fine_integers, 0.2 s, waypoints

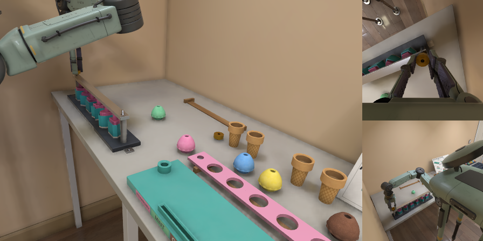R 514 357 126, 0 0 -100, 41 91 0, 29. Base. Camera 265 -696 370, 55 73 -41, 81 -58 6
51385,35722,12601,-6583,-30700,57,2883,0,0,0

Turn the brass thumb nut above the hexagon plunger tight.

51380,35707,12605,-13811,-28188,48,0,-2,-27,-2
